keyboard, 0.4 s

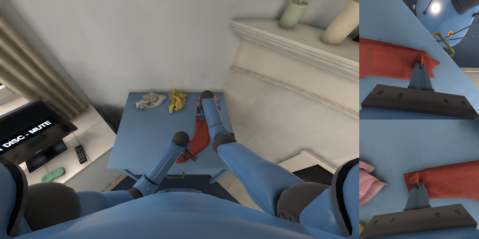R 158 785 535, 0 100 0, 1 0 -100, 4. L 9 785 267, 0 100 0, -82 0 -57, 2. Base. Head 0 56. Camera 979, 0 83 56, 100 0 0

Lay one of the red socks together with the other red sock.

R> f1 w4 z15 L> a3 s2 z16
